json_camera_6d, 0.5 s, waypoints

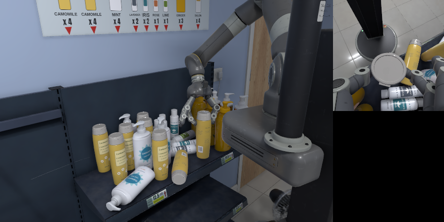R 161 41 1042, 9 97 -21, -99 6 -12, 53, tips 0 -40 175, 30 99 175, 0 36 178, -30 95 176. Base. Camera 601, -3 -94 -33
{"arm": {"position": [0.161, 0.041, 1.042], "rotation": [0.103, -0.215, -0.971, -0.991, 0.065, -0.119], "gripper": 0.053, "thumb": [0.000, -0.040, 0.175], "index": [0.030, 0.099, 0.175], "middle": [0.000, 0.036, 0.178], "ring": [-0.030, 0.095, 0.176]}, "base": [0.000, 0.000, 0.000]}

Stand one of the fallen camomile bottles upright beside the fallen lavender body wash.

{"arm": {"position": [0.164, 0.043, 1.052], "rotation": [0.096, -0.209, -0.973, -0.991, 0.067, -0.112], "gripper": 0.039, "thumb": [0.000, -0.019, 0.170], "index": [0.030, 0.099, 0.175], "middle": [0.000, 0.005, 0.168], "ring": [-0.030, 0.095, 0.176]}, "base": [0.000, 0.000, 0.001]}
